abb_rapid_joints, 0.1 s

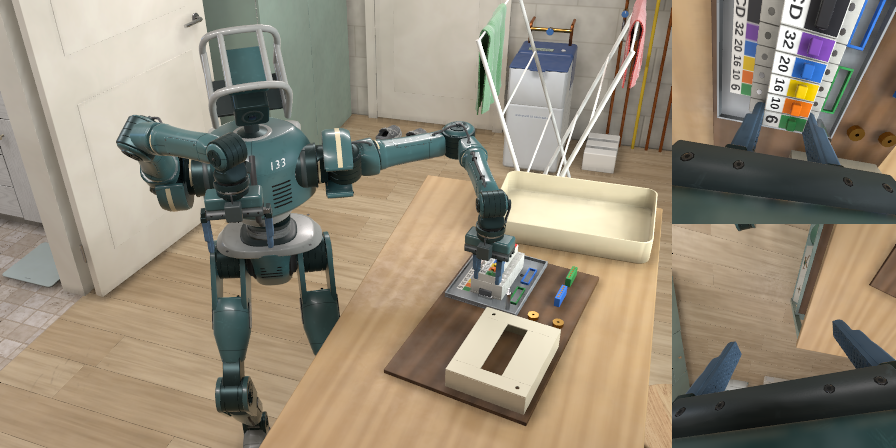R joints 136 1 -118 57 -39 97 -133, 483 -14 348, 0 0 -100, 0 100 0, 110. L joints 74 102 -78 102 92 -86 -35, 303 554 76, -1 1 -100, 57 82 0, 44. Torso joints 352. Base. Camera 1746 149 1173, -85 2 -53, 6 100 -5
T_ROB_R: MoveAbsJ [135.5,1.4,-118.0,56.8,-39.3,97.4,-133.0], vmax, fine, tool0;
T_ROB_R: g_MoveTo 110.0;
T_ROB_L: MoveAbsJ [73.8,102.2,-77.8,102.4,92.2,-86.2,-34.5], vmax, fine, tool0;
T_ROB_L: g_MoveTo 44.0;
Set_torso [351.6];
Set_base [0.0,0.0,0.0];

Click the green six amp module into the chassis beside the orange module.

T_ROB_R: MoveAbsJ [135.0,0.3,-118.0,55.0,-39.3,98.0,-133.4], vmax, fine, tool0;
T_ROB_L: MoveAbsJ [72.2,101.3,-80.2,101.4,91.7,-82.9,-34.7], vmax, fine, tool0;
T_ROB_L: g_MoveTo 33.0;
Set_torso [350.5];
Set_base [0.0,-0.1,0.0];
